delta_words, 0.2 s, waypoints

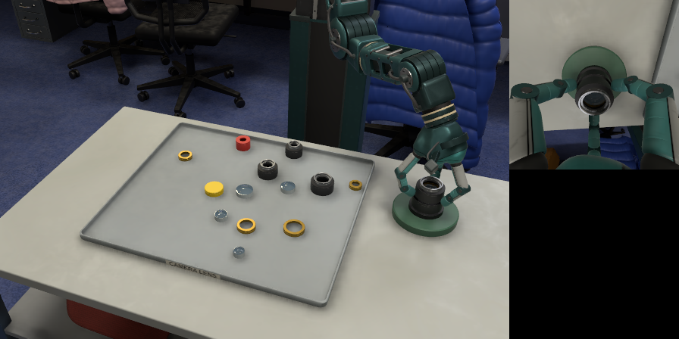R 336 690 841, 0 100 0, -56 0 83, 59, tips 0 -38 147, 32 19 146, -33 19 146. Base. Camera 755, -1 60 80, 100 1 0

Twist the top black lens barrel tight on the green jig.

R left 1 ccw 22 open 2t500499499i500500500m499501500 B500500500
